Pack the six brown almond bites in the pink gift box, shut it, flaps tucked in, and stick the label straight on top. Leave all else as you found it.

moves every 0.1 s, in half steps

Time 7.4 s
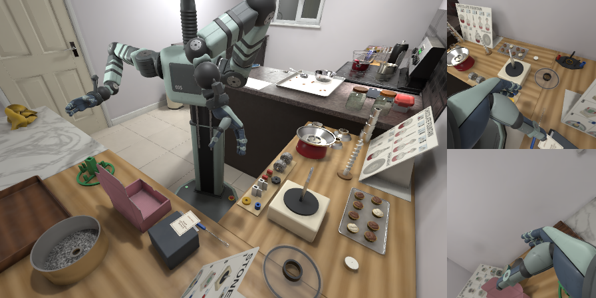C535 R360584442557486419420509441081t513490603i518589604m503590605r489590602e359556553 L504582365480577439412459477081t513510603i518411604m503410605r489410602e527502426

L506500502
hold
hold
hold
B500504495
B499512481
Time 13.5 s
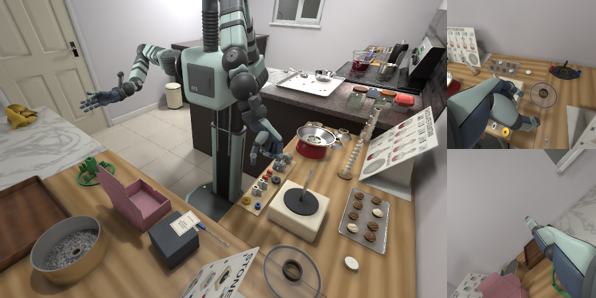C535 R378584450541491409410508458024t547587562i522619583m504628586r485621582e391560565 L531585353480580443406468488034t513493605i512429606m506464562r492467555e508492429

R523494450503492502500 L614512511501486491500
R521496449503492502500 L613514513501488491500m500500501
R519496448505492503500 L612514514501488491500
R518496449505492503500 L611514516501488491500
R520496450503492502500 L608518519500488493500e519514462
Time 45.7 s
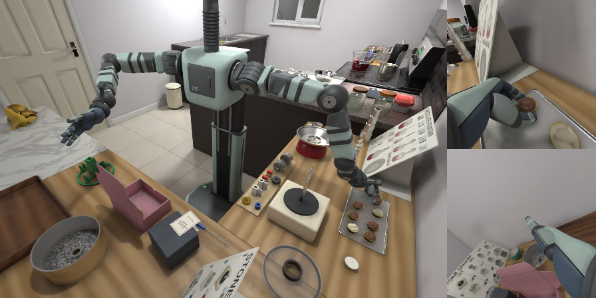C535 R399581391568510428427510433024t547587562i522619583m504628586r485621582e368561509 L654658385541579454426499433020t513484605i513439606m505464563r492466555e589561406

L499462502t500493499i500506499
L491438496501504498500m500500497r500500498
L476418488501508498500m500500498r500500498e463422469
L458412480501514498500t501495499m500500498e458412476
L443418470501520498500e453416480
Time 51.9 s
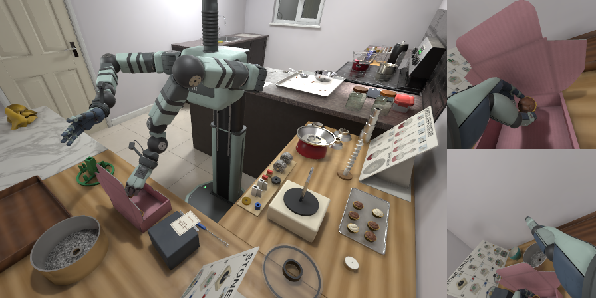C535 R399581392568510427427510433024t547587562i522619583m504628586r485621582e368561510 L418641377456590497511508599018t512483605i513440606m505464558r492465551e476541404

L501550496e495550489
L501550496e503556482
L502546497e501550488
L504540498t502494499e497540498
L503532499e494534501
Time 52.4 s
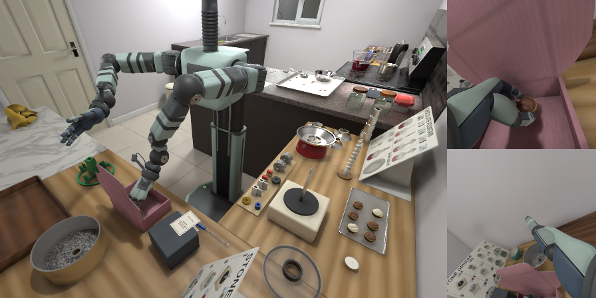C535 R399582391568510427427510433024t547587562i522619583m504628586r485621582e368561510 L418654376456590497511508599018t513483605i513440606m505464558r492465551e475553402

L502526501e494530501
L502514501e496520499
hold
L504498501500500500500
L504498501
Lt499496499i500504499
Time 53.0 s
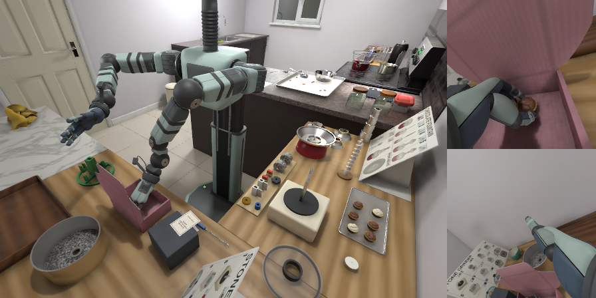C535 R399581392568510427427510433024t547587562i522619583m504628586r485621582e368561510 L418657376456590497511508599018t514482605i513440606m505464558r492465551e475557402

Lt500499500i500501500
Lt500501500i500499500
hold
Lt500501500i500499500
Lt500501500i500499500
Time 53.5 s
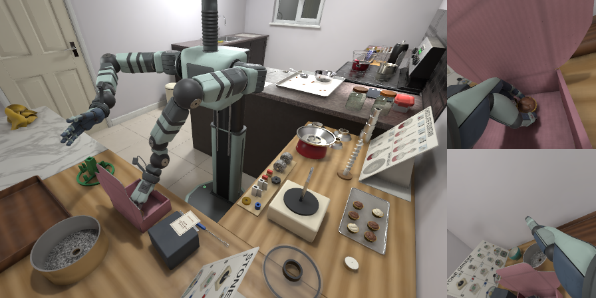C535 R399581392568510427427510433024t547587562i522619583m504628586r485621582e368561510 L418657376456590497511508599020t513484605i512438606m505464558r492465551e475557402

Lt500503500i500497500
Lt500504500i500495500m500500501r500500501
Li500496500m500500503r500501503
Lm500500504r500501504
L502496501
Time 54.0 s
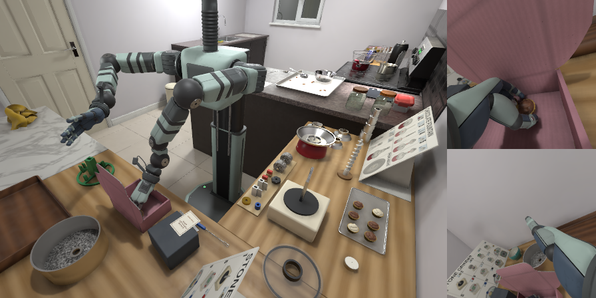C535 R399581392568510427427510433024t547587562i522619583m504628586r485621582e368561510 L418657376456590497511508599027t513488605i512434606m505464561r492466554e475557402

L502474501t499500500
L503450502m500500501r500500501
L510424502
L521410505500498500500
L553420493499492502500
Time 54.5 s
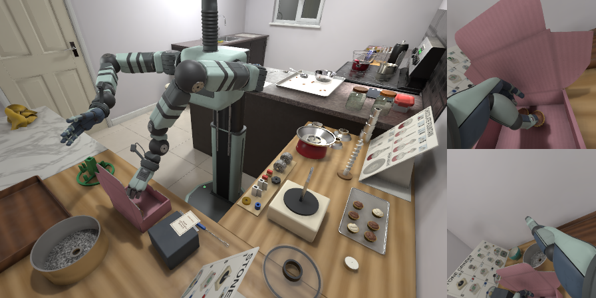C535 R399581392568510428427510433024t547587562i522619583m504628586r485621582e368561510 L421640376456590496509509599027t512488605i512434606m505464562r492466555e478543401

L584444481499486502500
L601464470501484503500
L604476465501484503500
L606480466499482504500
L606482466498482503500
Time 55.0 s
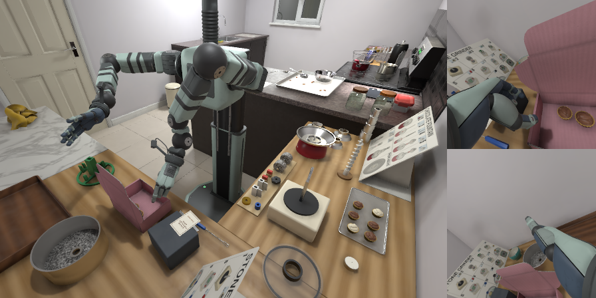C535 R399581391568510428427510433024t547587562i522619583m504628586r485621582e368561510 L448631368454588489493509599027t512488605i512434606m505464562r492466555e492531394

L607480465499482502500
L607478465499482502500
L607476465501482503500
L606476464501484503500
L604474463499484502500
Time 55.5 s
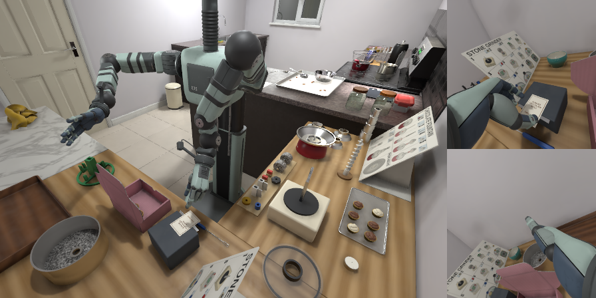C535 R399581392568510428427510433024t547587562i522619583m504628586r485621582e368561510 L476625357455587481477509597027t512488605i512434606m505464562r492466555e513524389

L602470461498482503500
L601466460498482503500
L599462459499482502500
L597460458501482503500
L596458460501482503500e608486534
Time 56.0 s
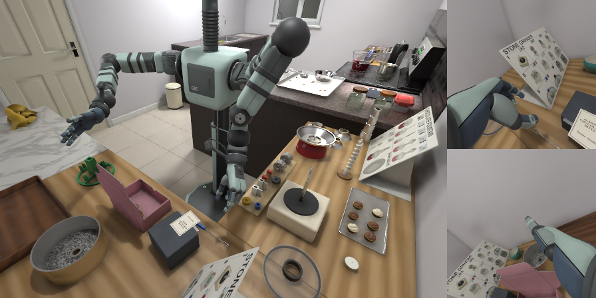C535 R399581391568510428427510433024t547587562i522619583m504628586r485621582e368561510 L500616347456586474463509592027t512488605i512434606m505464562r492466555e542517392

L597458462499482502500e599490540
L600460467498482503500e583490545
L603466474499482504500e555480548
L605470483501482503500e518464544
L607472489499482502500e491458538
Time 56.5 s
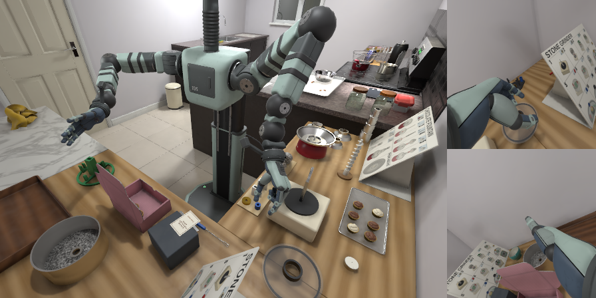C535 R400581391568510428427510433024t547587562i522619583m504628586r485621582e368561510 L530606337459584466446508584027t512488605i512434606m505464562r492466555e561511405

L610476496497482501500e479462530
L611482504499482502500e475470519
L611488512498482503500e474478509
L611492519498482503500e475488497
L612496524499482502500e478498490
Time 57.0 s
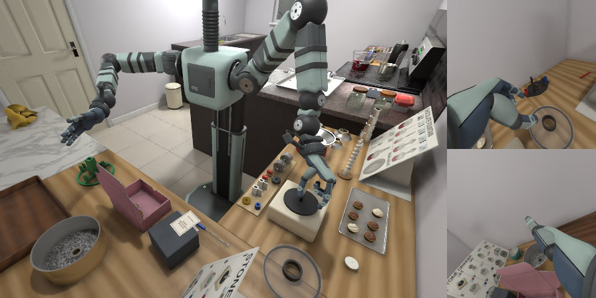C535 R399581391568510428427510433024t547587562i522619583m504628586r485621582e368561510 L557603338463583458434507574027t512488605i512434606m505464562r492466555e556504409

L609504529501482503500e483510479
L604510536499482504500e490522469
L601516544498482503500e499532463
L598522548499482502500e507542459
L594530553501482503500e524546468
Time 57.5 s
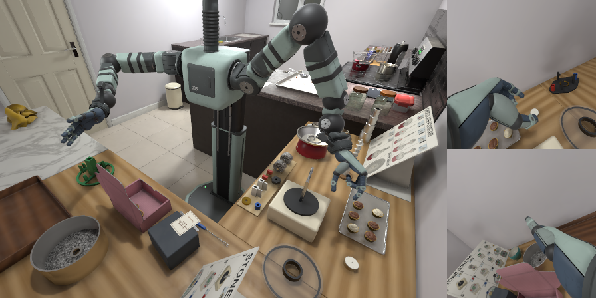C535 R399581391568510428427510433024t547587562i522619583m504628586r485621582e368561510 L585606348468582452422506562027t512488605i512434606m505464562r492466555e554510402

L591534558499482504500e548544487
L585540564498482503500
L578544566498482503500e559554495
L573548570498482503500e553560490
L570550571499482502500
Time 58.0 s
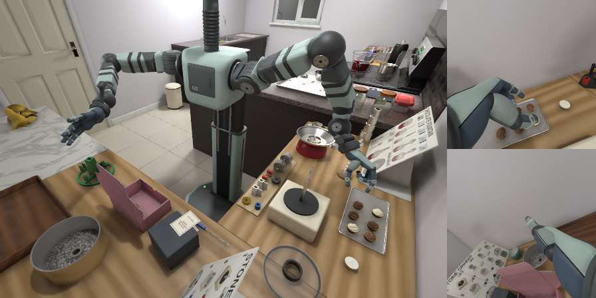C535 R400581392568510427427510433024t547587562i522619583m504628586r485621582e368561510 L608617364474580446412503547027t512488605i512434606m505464562r492466555e569524399

L567552571499482502500
L566554573499482504500
L564556573499482504500
L561558569499482502500
L554566562499482502500
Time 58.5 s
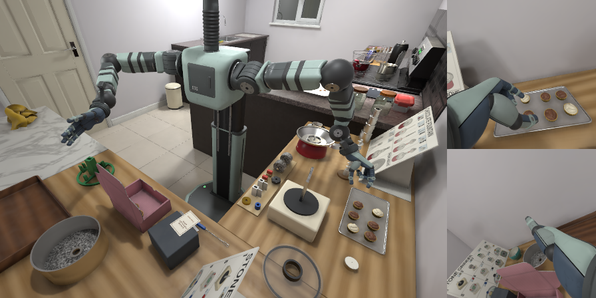C535 R400581391568510428427510433024t547587562i522619583m504628586r485621582e368561509 L628635385482579442405501530027t512488605i512434606m505464562r492466555e584542404

L545568551499484502500
L526560530499486502500
L508546510499490502500
L499524502
hold
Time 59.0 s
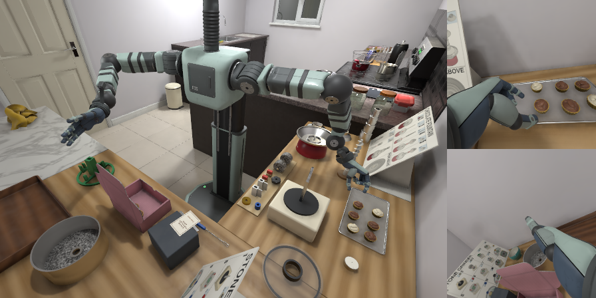C535 R399581391568510428427510433024t547587562i522619583m504628586r485621582e368561509 L633647389486579440402500522027t512488605i512434606m505464562r492466555e590554408

hold
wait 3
L498498503
L497498505
hold
hold
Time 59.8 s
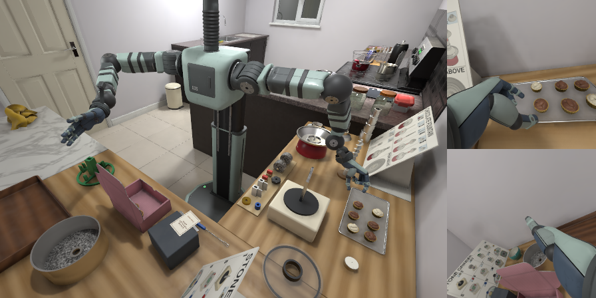C535 R399581391568510428427510433024t547587562i522619583m504628586r485621582e368561509 L633647390486579440402500522027t512488605i512434606m505464562r492466555e590554408

hold
L503512485t500503500i500497500
L506526467t500504500i500496500
L505532462
L504534466
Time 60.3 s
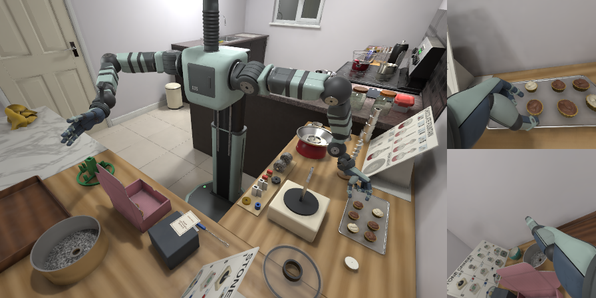C535 R399581391568510428427510433024t547587562i522619583m504628586r485621582e368561509 L634653383486579440403499522032t512491605i512430606m505464562r492466555e590555409

L501530474
L499526487
L499514494
hold
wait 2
Lt500496500i500503500
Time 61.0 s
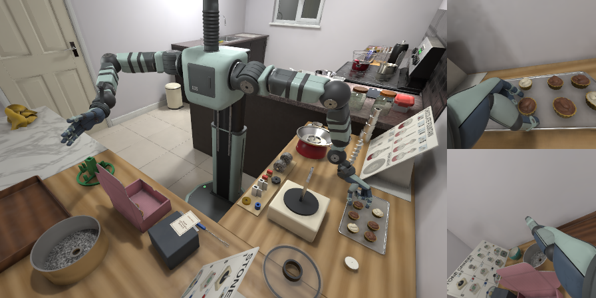C535 R399581391568510428427510433024t547587562i522619583m504628586r485621582e368561509 L634658380486579440402500522032t512491605i512430606m505464562r492466555e591559410

Lt500494500i500504500
Li500504500
Lt500496500i500505500
Lt500496500i500505500
Lt500496500i500506500
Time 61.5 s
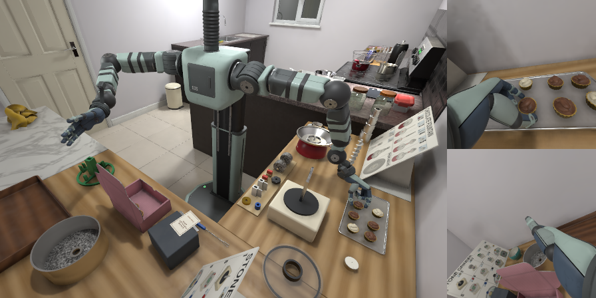C535 R399581391568510427427510433024t547587562i522619583m504628586r485621582e368561509 L634658380486579440402500522024t512486605i512435606m505464562r492466555e591559410

Lt500496500i500506500
Lt500496500i500506500
Lt500499499i500503499
Lt501496499i501505499m500500499r500500499
L498486503m500500498r500500497
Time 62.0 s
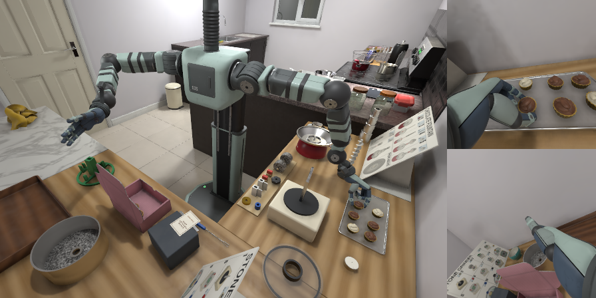C535 R399581391568510428427510433024t547587562i522619583m504628586r485621582e368561509 L634658380486579440402500522019t512483604i512440605m505464562r492466555e591559410

L498462503t501493499i501505499m500500497e488474482
L492436497t500494499
L480418486501504498500i500505499m500500498r500499498
L462412474501510498500
L447418464501514498500
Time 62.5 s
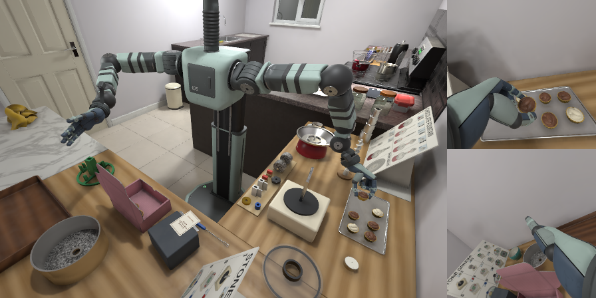C535 R399581391568510427427510433024t547587562i522619583m504628586r485621582e368561509 L628639376484580441404500527018t513483604i512440605m505464558r492465551e584545403

L438424457501514498500
L431430452501516498500
L430434449499516497500
L430434449499516497500
L428436450501518498500
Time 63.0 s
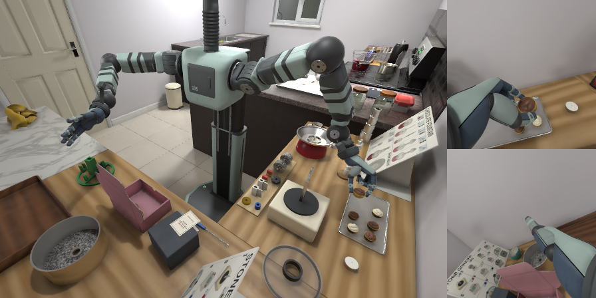C535 R399581391568510427427510433024t547587562i522619583m504628586r485621582e368561509 L609621362478580445409502540018t513483604i512440605m505464558r492465551e568527397

L425438450502518497500
L421442452502518497500
L417448455502518497500
L412454458501518498500
L409462463501518498500
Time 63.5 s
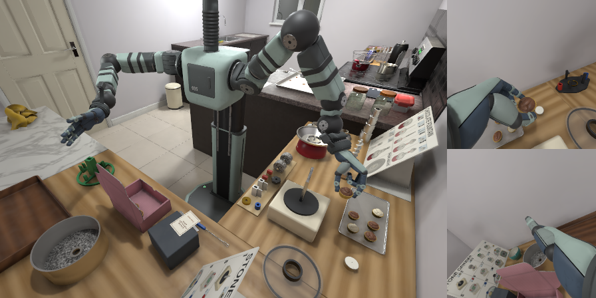C535 R399581391568510427427510433024t547587562i522619583m504628586r485621582e368561510 L586607349471582451417504555018t513482604i512440605m505464558r492465551e548513396

L405470465502518497500
L400478469501518498500
L396488474501518498500
L394498480501518496500
L394508485501518496500
